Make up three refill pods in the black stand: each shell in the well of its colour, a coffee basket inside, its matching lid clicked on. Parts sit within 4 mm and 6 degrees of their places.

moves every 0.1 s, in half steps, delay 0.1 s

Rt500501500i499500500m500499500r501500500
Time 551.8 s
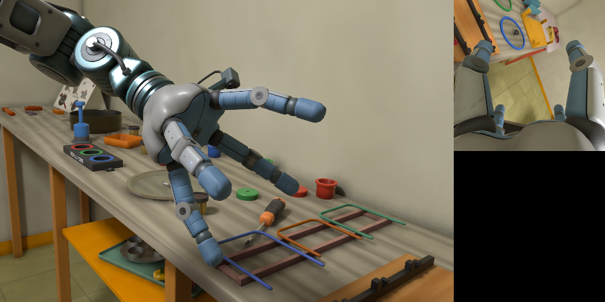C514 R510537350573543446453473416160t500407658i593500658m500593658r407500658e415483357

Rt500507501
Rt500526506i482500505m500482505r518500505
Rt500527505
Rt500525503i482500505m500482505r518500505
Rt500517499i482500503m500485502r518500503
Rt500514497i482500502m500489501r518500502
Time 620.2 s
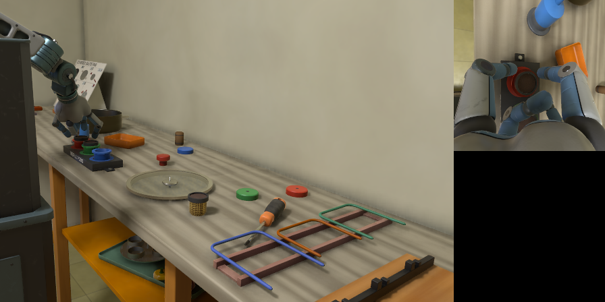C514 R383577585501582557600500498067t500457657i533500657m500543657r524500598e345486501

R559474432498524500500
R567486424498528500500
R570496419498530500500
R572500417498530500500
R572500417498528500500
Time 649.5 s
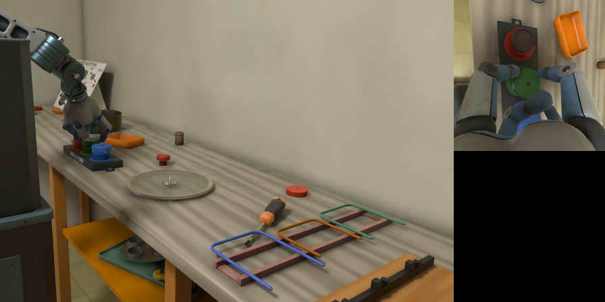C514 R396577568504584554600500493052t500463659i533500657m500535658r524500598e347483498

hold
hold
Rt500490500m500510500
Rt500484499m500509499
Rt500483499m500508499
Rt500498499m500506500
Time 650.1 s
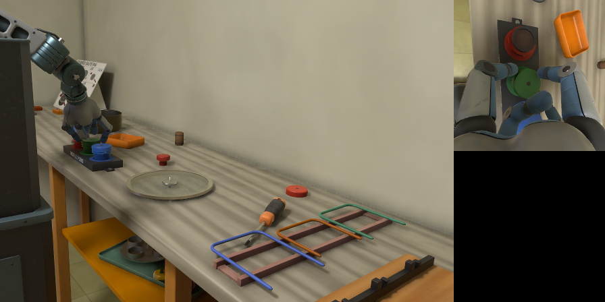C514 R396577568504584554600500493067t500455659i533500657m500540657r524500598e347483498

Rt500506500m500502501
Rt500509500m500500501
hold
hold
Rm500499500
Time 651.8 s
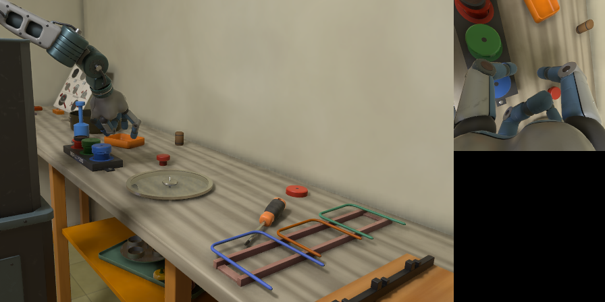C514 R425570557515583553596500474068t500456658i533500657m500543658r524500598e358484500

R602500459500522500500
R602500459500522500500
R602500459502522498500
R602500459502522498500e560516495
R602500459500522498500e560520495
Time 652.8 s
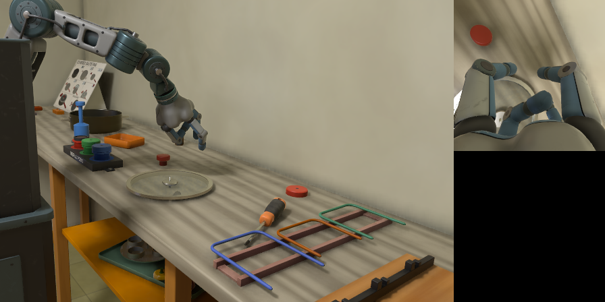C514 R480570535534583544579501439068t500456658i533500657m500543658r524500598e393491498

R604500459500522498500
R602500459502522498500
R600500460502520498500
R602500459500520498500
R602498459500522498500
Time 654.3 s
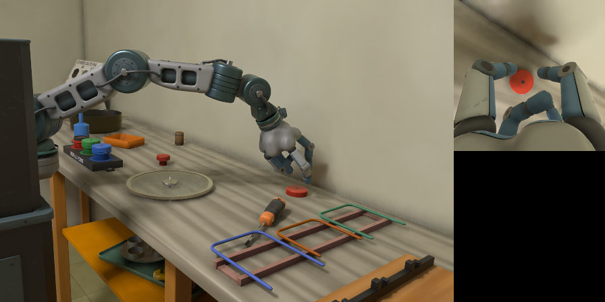C514 R551582506551583521539500408068t500456658i533500657m500543658r524500598e447519488

R498504502
hold
hold
R498506500
R498514500
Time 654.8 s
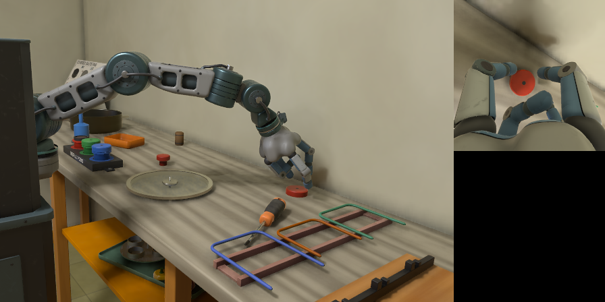C514 R551584506552583521539500408068t500456658i533500657m500543658r524500598e447520488

R498522500
R498524500
R498520500
R500512500
R502506500
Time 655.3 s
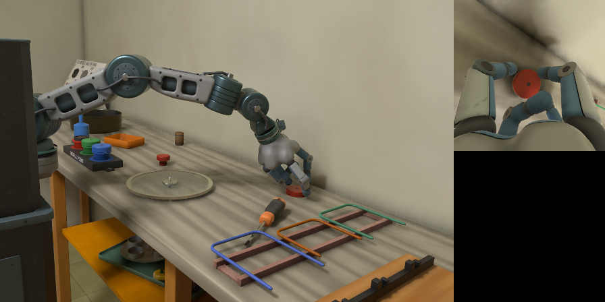C514 R551589507552583521539500408068t500456658i533500657m500543658r524500598e447521488

R500502500
hold
hold
Rt500507500m500491500
hold
hold
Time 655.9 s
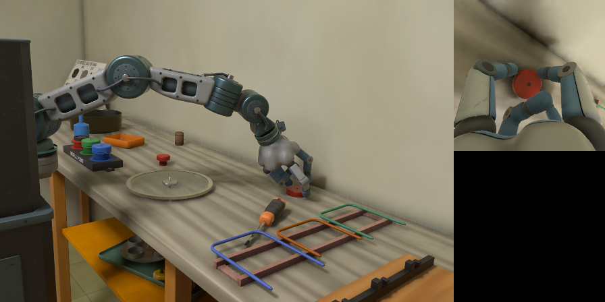C514 R551590507552583521539500408065t500458658i533500657m500542658r524500598e447521488

hold
Rt500502499m500496499
Rt500503498m500495498
Rm500494498
Rt500503498m500493498
Rt500504499m500492498
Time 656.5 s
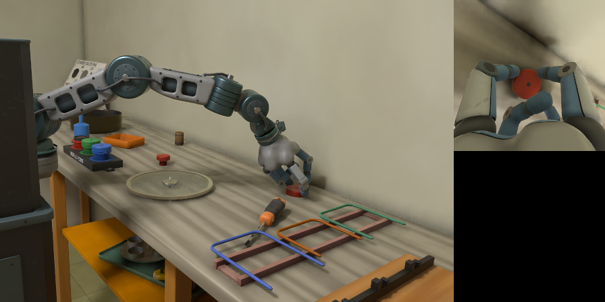C514 R551590507552583521539500408054t500463657i533500657m500535658r524500598e447521488

hold
hold
R500486500
R498470500
R493442504500498500500e488482501
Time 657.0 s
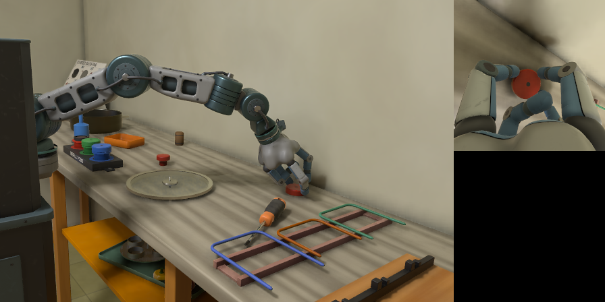C514 R551588507552583521539500408053t500463657i533500657m500535658r524500598e447521488

R481424508500494500500
R459418519500490500500
R435428529500486500500
R416448539500484500500
R405472543500482502500
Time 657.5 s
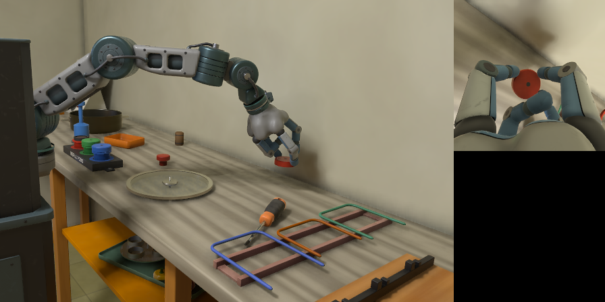C514 R540570511551582526546499411053t500463657i533500657m500535658r524500598e439511490

R400490547500480502500
R400498547500480502500
R398500547500480502500
R398502547500480502500
R399502545498480500500
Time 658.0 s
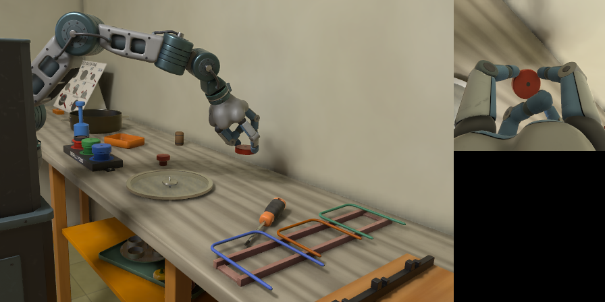C514 R517567523546582534559500420053t500463657i533500657m500535658r524500598e418500495

R400502547498480500500
R400502547500480502500
R400500547500482502500
R399500545498480502500
R400500547498480502500
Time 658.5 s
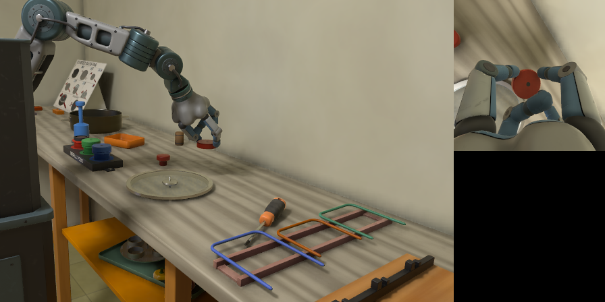C514 R487567536539582542574499433053t500463657i533500657m500535658r524500598e398492499

R402500546500480502500
R400500547500480502500
R400500547500480502500
R402500546500482502500
R402500546498482500500
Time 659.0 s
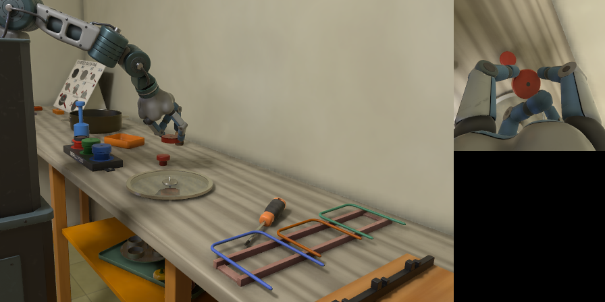C514 R460567549530582548585500447053t500463657i533500657m500535658r524500598e379487501

R400500547498480500500
R400500547500480502500
R402500546500480502500
R402500546500480500500
R400500547500480500500
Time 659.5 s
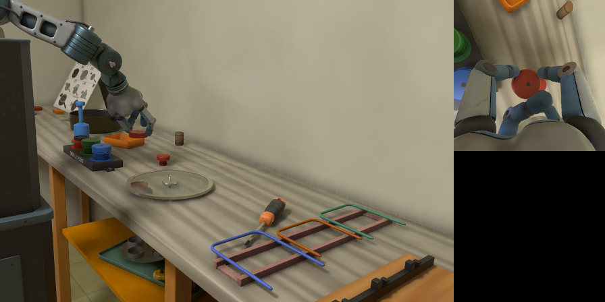C514 R433568561521582552593500463053t500463657i533500657m500535658r524500598e362484501

R400500547500480502500
R402500546500480502500
R402500548500480500500
R400500549500480500500
R402502546500482502500
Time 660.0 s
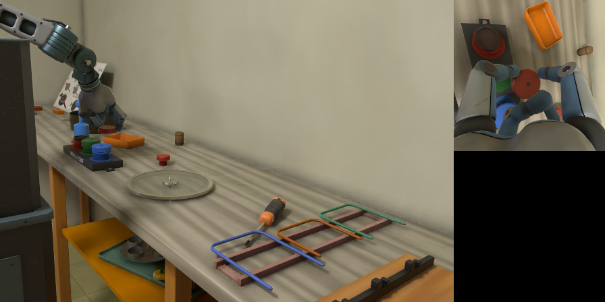C514 R406568574511582555598500480053t500463657i533500657m500535658r524500598e349483499

R403504544500482502500
R414512539500482500500
R430518534500486500500
R459522519500492500500
R483522508500496500500
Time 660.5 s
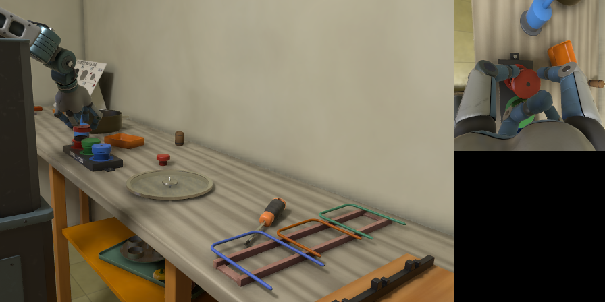C514 R383571584503583556600500495053t500463657i533500657m500535658r524500598e343483498

R496514501
hold
hold
hold
R502502502
R505504503
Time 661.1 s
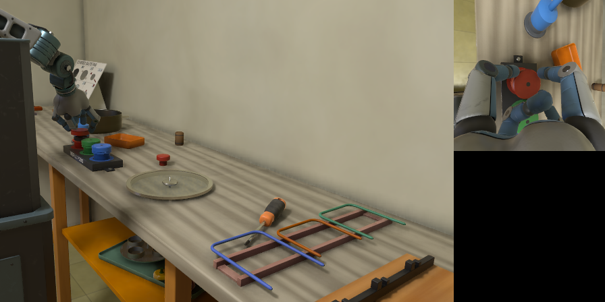C514 R382573585502583556600500496053t500463657i533500657m500535658r524500598e343484499

R503504503
R500506502
R500510500
R500514500
R500516500
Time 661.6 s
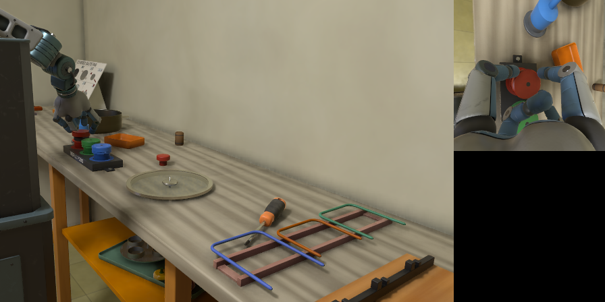C514 R383575585502583556600500496053t500463657i533500657m500535658r524500598e344484500

R500516500
hold
hold
hold
R500500500t500494500m500510500
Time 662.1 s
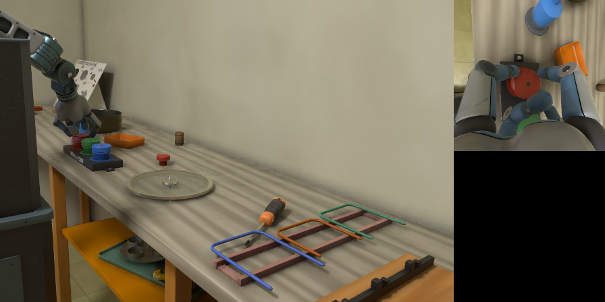C514 R383578585502583556600500496053t500463657i533500657m500535658r524500598e346484502

Rt500491500m500509499
Rt500488500m500509499
Rt500497500m500506500
Rt500502500m500501500
Rt500505500
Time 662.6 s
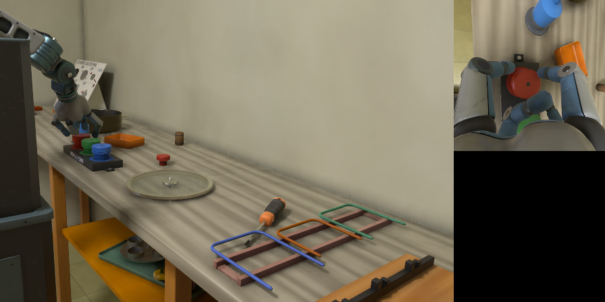C514 R383578585502583556600500496073t500453657i533500657m500545657r524500598e346484502

hold
hold
hold
R500488500
R500476500
R500472500
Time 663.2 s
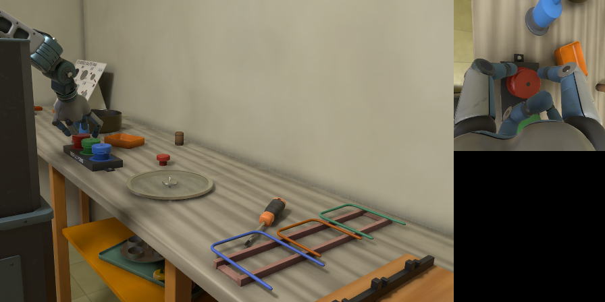C514 R383577585502583556600500496068t500457657i533500657m500544657r524500598e345484501

R500476500
R500486500
hold
hold
hold
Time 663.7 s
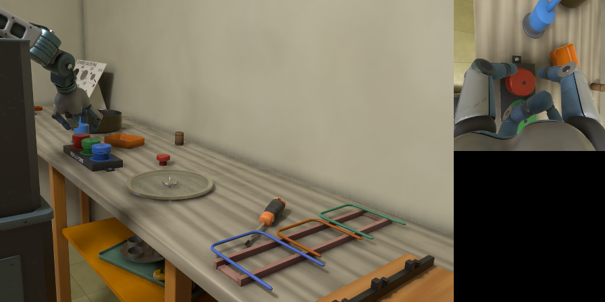C514 R383572585502583556600500496068t500457657i533500657m500544657r524500598e344484499

Rt500510503m500494502
Rt500509504
Rt500509504m500493502
Rt500511502m500493502
Rt500514499m500493501
Rt500517497m500493501
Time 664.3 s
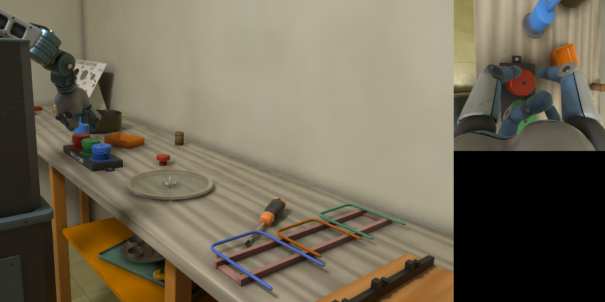C514 R383572585502583556600500496049t500469662i533500657m500537659r524500598e344484499

Rt500516496m500493501
Rt500511497m500493501
Rm500493501
Rm500492500
Rm500490499
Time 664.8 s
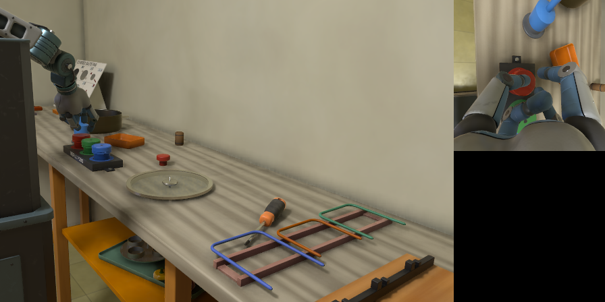C514 R383572585502583556600500496019t500489658i533500657m500527661r524500598e344484499

Rm500489497
Rm500488496
R500504500m500492497
R498508500
R498512500
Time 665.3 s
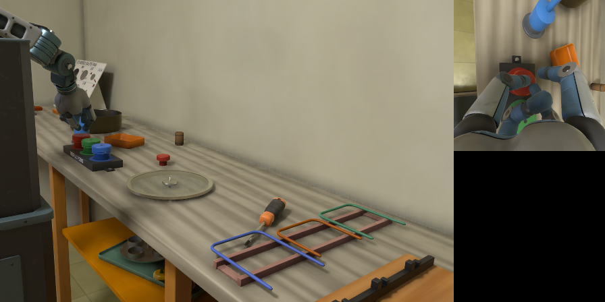C514 R383572585502583556600500496002t500490657i533500657m500511658r524500598e344484500

R498516498m500499500
R500520498
R500524500
R500528500
R500536500t500500501
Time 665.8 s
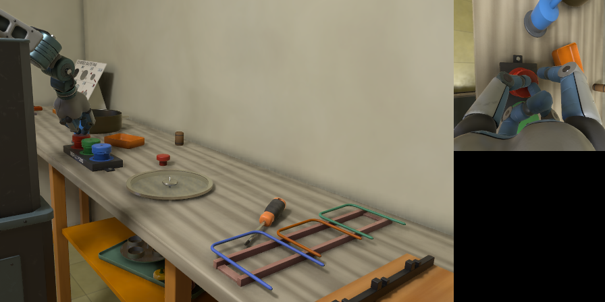C514 R383575585503582557600500496000t500491657i533500657m500509657r524500598e345484501

R500540500m500501501
R500544500t500499502m500502502
R500546500t500498503
Rt500496503m500500502
hold
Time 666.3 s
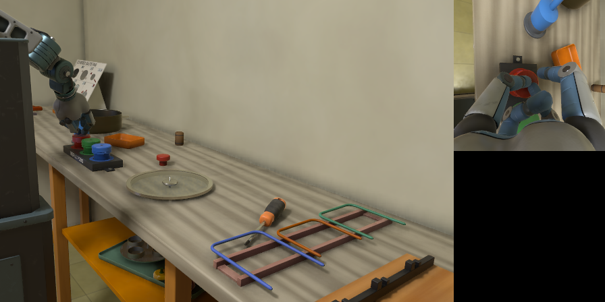C514 R382575585503580559600499497000t500492657i533500657m500510657r524500598e345484501

hold
R500516502
R502488500
R510472488494506501500t500499499m500502499
R519466473500512500500
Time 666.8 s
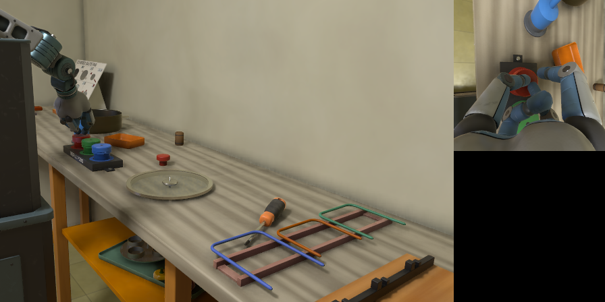C514 R383574585502582557600500495001t500489659i533500657m500509659r524500598e344484500

R533478456500520500500
R545494445498526500500t500501500
R548506438498528500500m500500501
R543514445500524498500
R526522468500516498500
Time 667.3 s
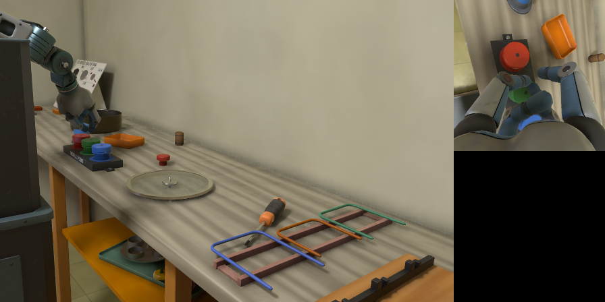C514 R393571571514583555597501475001t500491657i533500657m500510657r524500598e339483494

R512526487m500499500
R502526498
R500526500
R498528498
R498536498m500501500
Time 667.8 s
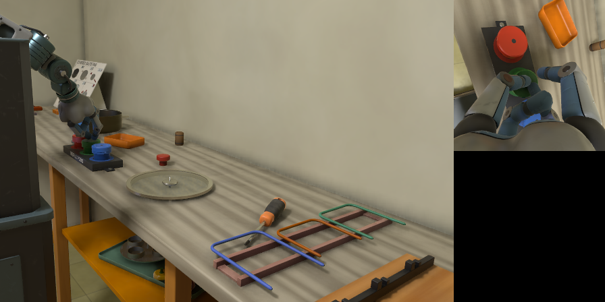C514 R396575569517582555596499471000t500491657i533500657m500509657r524500598e340483495

R498540498t500499501
R498544498
Rt500498502m500501501
R498544498493502506500t500497503m500500502
hold
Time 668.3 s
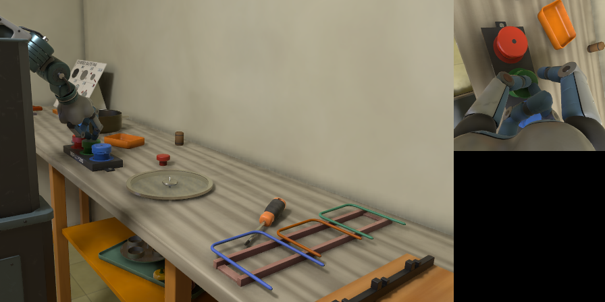C514 R396576569518580557596499471000t500492657i533500657m500510657r524500598e340483495

hold
R498514500
R500486498
R508472490495506503500t500499499m500500499
R519466475498512500500m500500499
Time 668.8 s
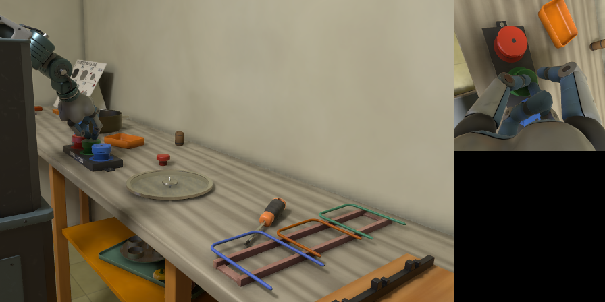C514 R396574568517582554595500470001t500489659i533500657m500510658r524500598e339483494

R533480456500520500500
R545492443500526500500
R548506440500526498500
R543514445500524498500t500500501
R526522468498516500500
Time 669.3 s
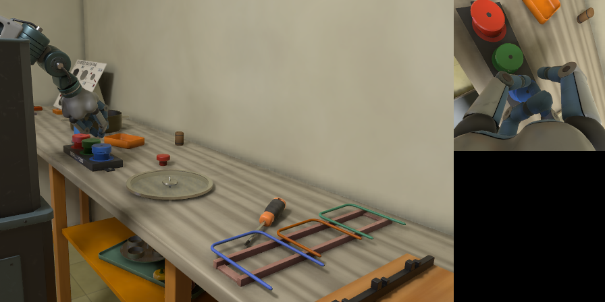C514 R407571555528582550587500451000t500490657i533500657m500509657r524500598e335483492

R509526486498508500500
R503528497
R500526500e518500498
R498526500e518502498
R498534498t500499500e521504502
